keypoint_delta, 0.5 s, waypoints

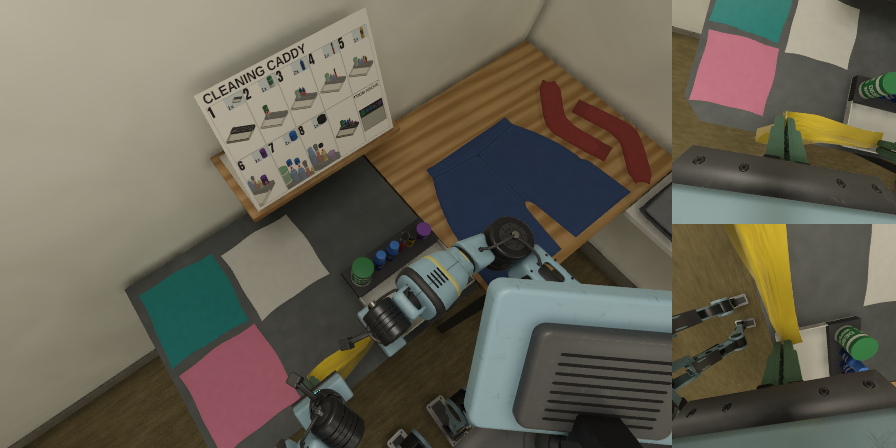R 101 981 140, 0 100 2, -60 -1 80, 2. L -50 948 31, -26 90 35, 80 0 60, 3. Base. Camera 1210, 0 92 40, 100 0 0

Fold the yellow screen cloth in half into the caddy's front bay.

R506505506497500504502500497 L507505507496499497503499503 B500500500
